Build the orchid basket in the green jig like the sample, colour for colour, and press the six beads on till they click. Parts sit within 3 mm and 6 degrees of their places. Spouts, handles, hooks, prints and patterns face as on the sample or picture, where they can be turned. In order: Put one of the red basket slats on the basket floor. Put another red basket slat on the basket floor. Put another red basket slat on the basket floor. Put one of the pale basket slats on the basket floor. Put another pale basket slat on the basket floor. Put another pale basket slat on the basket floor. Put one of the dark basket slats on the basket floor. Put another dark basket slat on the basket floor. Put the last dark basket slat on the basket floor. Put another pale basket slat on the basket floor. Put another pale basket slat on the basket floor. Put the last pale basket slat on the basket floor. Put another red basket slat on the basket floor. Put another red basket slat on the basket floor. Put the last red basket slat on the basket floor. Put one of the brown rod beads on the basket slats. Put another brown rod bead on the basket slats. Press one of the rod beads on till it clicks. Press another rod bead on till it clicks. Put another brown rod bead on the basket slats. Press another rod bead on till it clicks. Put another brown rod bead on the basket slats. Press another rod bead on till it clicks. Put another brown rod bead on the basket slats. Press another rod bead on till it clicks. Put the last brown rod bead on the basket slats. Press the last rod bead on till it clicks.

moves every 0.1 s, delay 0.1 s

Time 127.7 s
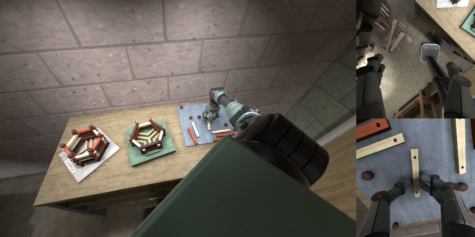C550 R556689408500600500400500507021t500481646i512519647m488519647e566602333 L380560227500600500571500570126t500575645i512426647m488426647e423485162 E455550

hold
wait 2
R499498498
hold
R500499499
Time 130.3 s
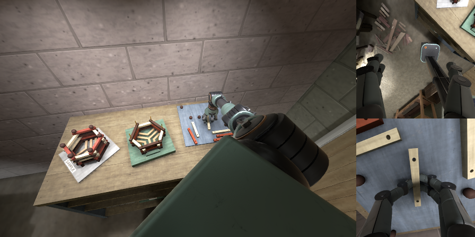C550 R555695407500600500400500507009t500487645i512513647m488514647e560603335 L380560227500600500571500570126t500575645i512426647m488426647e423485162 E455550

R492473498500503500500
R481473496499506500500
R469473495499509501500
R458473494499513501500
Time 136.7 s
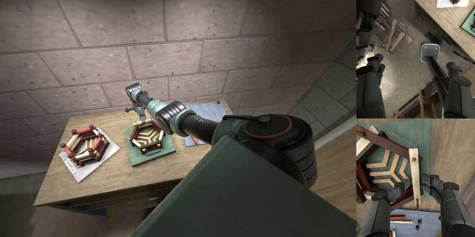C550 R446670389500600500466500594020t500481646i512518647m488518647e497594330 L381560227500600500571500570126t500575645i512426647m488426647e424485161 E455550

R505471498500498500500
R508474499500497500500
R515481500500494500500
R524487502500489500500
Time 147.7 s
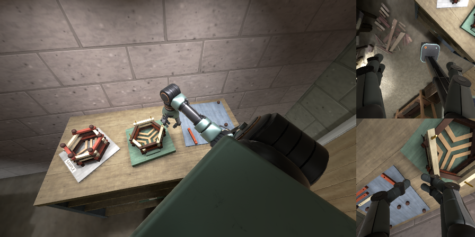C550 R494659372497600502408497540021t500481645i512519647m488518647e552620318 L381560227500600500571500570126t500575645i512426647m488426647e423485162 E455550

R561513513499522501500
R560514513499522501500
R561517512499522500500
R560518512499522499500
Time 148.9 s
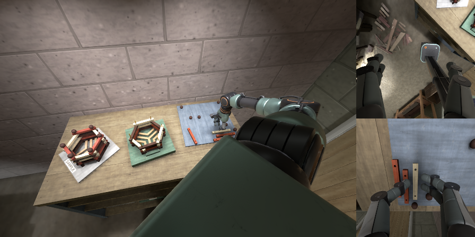C550 R569684387499600500479500598021t500481645i512519647m488518647e595584324 L380560227500600500571500570126t500575645i512426647m488426647e423485162 E455550

R512510500500503499500
R506504500
R503501499
hold
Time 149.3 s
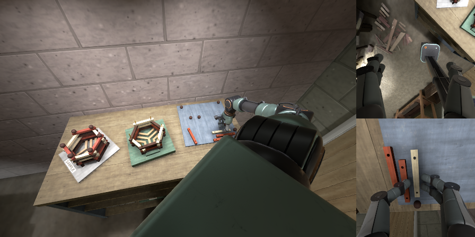C550 R575689388499600500484500599021t500481645i512519647m488518647e593590323 L380560227500600500571500570126t500575645i512426647m488426647e423485162 E455550

hold
hold
hold
hold
R499498499
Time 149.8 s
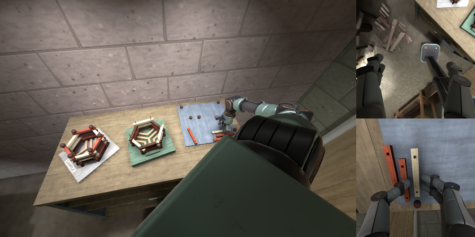C550 R576689388500600500484500599021t500481645i512519647m488518647e593590323 L380560227500600500571500570126t500575645i512426647m488426647e423485162 E455550

R499498499
hold
hold
R500503500
R500509501
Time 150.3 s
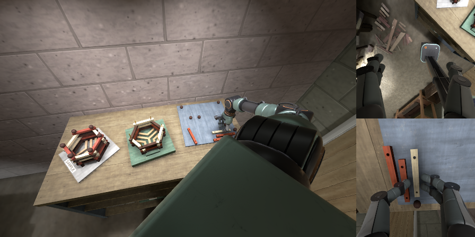C550 R575689388500600500484500599021t500481645i512519647m488518647e593590323 L380560227500600500571500570126t500575645i512426647m488426647e423485162 E455550

R500512501
R499511502
R499508500501499499500
R500504499
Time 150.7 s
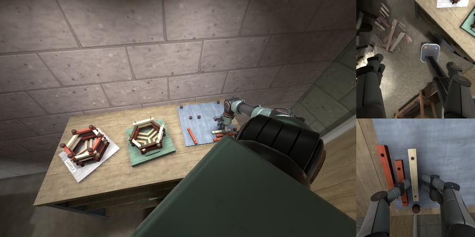C550 R575694390500600500484500599021t500481645i512519647m488518647e589596322 L380560227500600500571500570126t500575645i512426647m488426647e423485162 E455550

R500501501500500500500
R499500504
R499499506
R499499507
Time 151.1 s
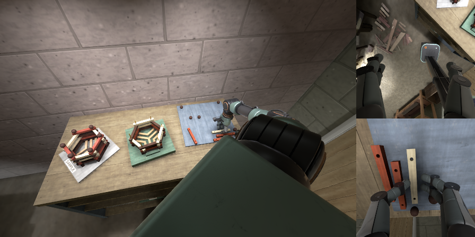C550 R575696391500600500483500599021t500480645i512519647m488518647e586598323 L380560227500600500571500570126t500575645i512426647m488426647e423485162 E455550

R499499505
R500499502
R501501498
R501502496
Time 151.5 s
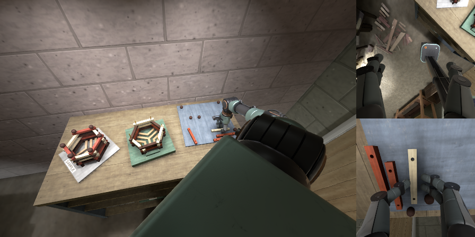C550 R575696393500600500483500599021t500480645i512519647m488518647e584599324 L380560227500600500571500571126t500575645i512426647m488426647e423485162 E455550

R501503496
R500503497
hold
hold
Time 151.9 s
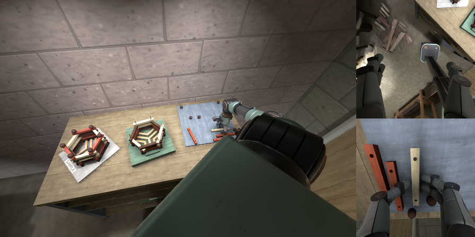C550 R575697392500600500483500599021t500480645i512519647m488518647e584600323 L380560227500600500571500570126t500575645i512426647m488426647e423485162 E455550

Rt500504500i500495500m500496500
R501499499t500505500i500494500m500495500
Rm500495500
Rt500505500i500494500m500495500
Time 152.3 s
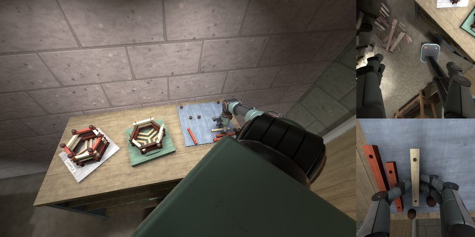C550 R575697392500600500483500599014t500484645i512515647m488515647e584600323 L380560227500600500571500571126t500575645i512426647m488426647e423485162 E455550

Rt500501500i500498500m500499500
Rt500510496i500492497m500492497
R500500499t500519490i500484492m500485493
Rt500526485i500479489m500480490
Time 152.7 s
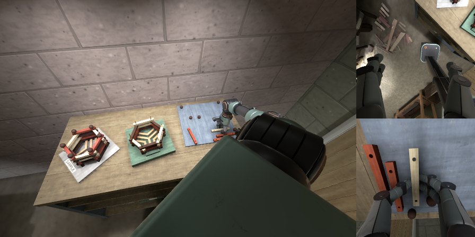C550 R575697392500600500483500599012t500484646i512514648m488514647e584600323 L380560227500600500571500570126t500575645i512426647m488426647e423485162 E455550

Rt500525487
Rm500480491
hold
hold
R500494499
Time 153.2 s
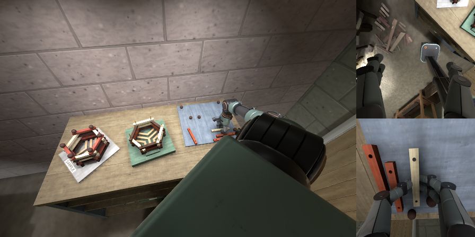C550 R575698392500600500483500599009t500486645i512513646m488513646e583600323 L380560227500600500571500570126t500575645i512426647m488426647e423485162 E455550

R500488499
R498480498
R493475497500501500500
R483474494500504501500
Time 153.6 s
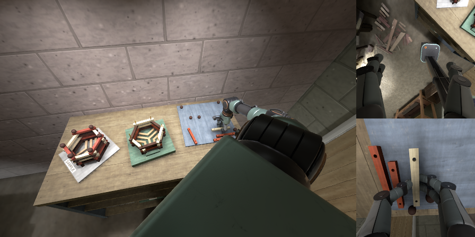C550 R574692392500600500483500599009t500486645i512513646m488513646e589594323 L380560227500600500571500570126t500575645i512426647m488426647e423485162 E455550

R472475491500506501500
R459474488501507501500
R450474486501509501500
R445474484500511502500
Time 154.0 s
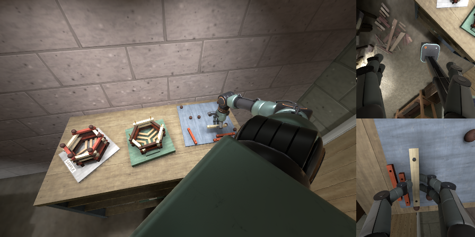C550 R562682389499600501491499600009t500486645i512513646m488513646e593588324 L380560227500600500571500570126t500575645i512426647m488426647e422485162 E455550

R443473484500511503500
R443474484500511502500
R442474484500511502500
R443476485500511502500
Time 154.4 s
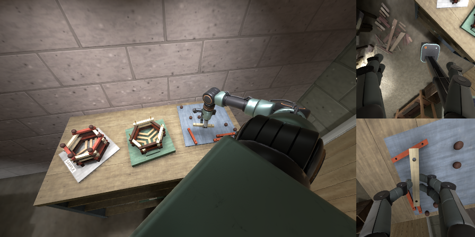C550 R534670381497600502510498600009t500486645i512513646m488513646e588594324 L380560227500600500571500570126t500575645i512426647m488426647e423485162 E455550

R442477485500511502500
R441480484500511502500
R440482483500512501500
R439486483500512501500
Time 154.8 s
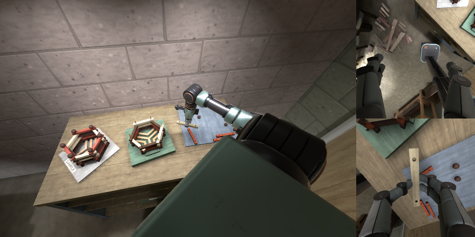C550 R511661376495600503524499597009t500486645i512513646m488513646e574608322 L380560227500600500571500570126t500575645i512426647m488426647e423485162 E455550

R438489483499512500500
R438492482499512500500
R438494482499511500500
R439497482499511499500
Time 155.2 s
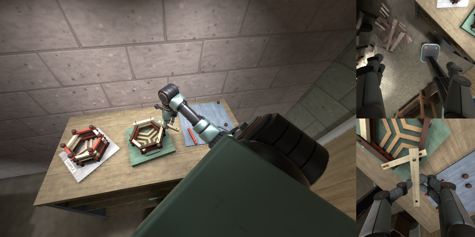C550 R481656368495600502544500590009t500486645i512513646m488513646e535623313 L380560227500600500571500570126t500575645i512426647m488426647e423485162 E455550

R438499481499511498500
R443502482499510498500
R450505485500508499500
R461507488500506499500
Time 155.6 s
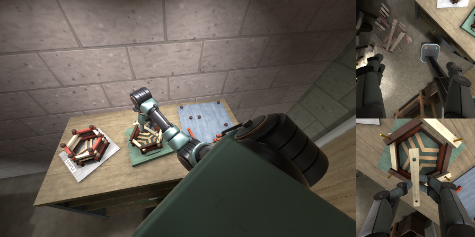C550 R455657360498600501558500582009t500486645i512513646m488513646e508620305 L381560227500600500571500570126t500575645i512426647m488426647e424485162 E455550

R472507491499504499500
R484505495499502499500
R492502497
R498500499
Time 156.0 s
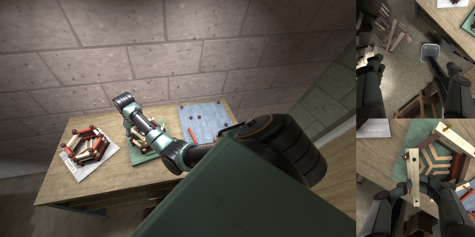C550 R444659357500600500562500579009t500486645i512513646m488513646e501617304 L381560227500600500571500570126t500575645i512426647m488426647e424485162 E455550

hold
hold
hold
hold
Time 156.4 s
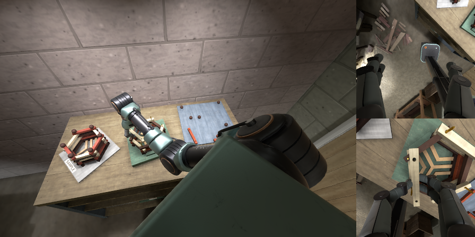C550 R443660357500600500562500579009t500486645i512513646m488513646e500616304 L381560227500600500571500570126t500575645i512426647m488426647e423485162 E455550

hold
R503500500
hold
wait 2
R499499497
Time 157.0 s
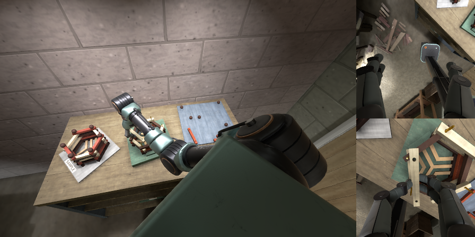C550 R443660357500600500562500579009t500486645i512513646m488513646e500617304 L381560227500600500571500570126t500575645i512426647m488426647e423485162 E455550

R497499495
R496500494500501500500
R496501494
R498502495
